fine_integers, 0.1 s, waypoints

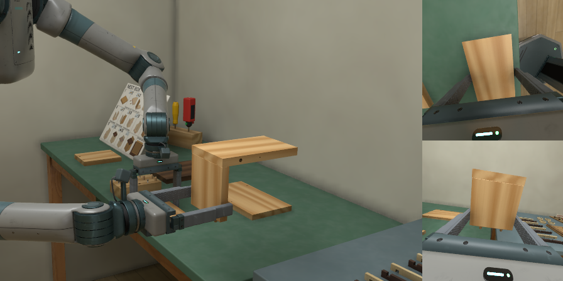R 603 -361 209, 88 48 1, 48 -88 0, 119. L 471 68 20, 0 1 -100, -88 -48 0, 128. Base. Camera 525 -1381 599, 7 97 -25, 100 -7 3
60254,-36129,20877,-19306,-4910,-19467,11888,47112,6819,1997,-26969,16038,72,12800,0,0,0

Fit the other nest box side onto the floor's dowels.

60246,-36125,20963,-19222,-4798,-19446,10885,47121,6844,1603,-27143,15910,-37,12800,47,-16,-1
